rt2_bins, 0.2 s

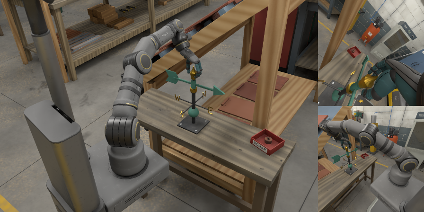R 546 127 1037, 0 0 -100, -6 -100 0, 39, tips 9 14 104, 19 66 105, 3 64 105. Base. Camera -363 -721 1758, 51 63 -58, 74 -67 -6

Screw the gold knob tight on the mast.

0 128 128 144 128 128 145 127 129 126 128 128 128 128 128 128 128 128 128 128
